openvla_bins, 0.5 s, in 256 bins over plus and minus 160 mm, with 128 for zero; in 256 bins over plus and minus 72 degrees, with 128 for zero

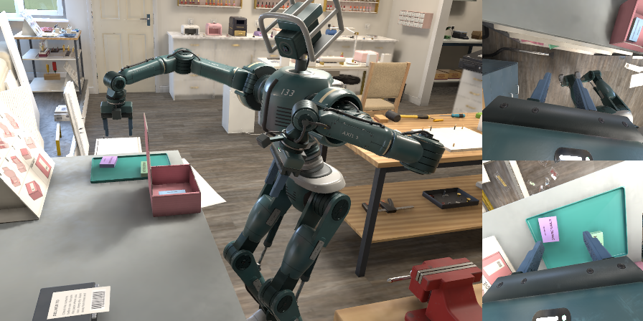R -469 -108 1594, -9 84 53, 98 -4 22, 76. L 80 65 1065, -33 81 49, -18 -56 81, 44. Base. Camera 688, 5 -92 -39

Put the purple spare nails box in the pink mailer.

96 142 124 127 137 132 176 128 128 128 128 128 128 102 128 128 128
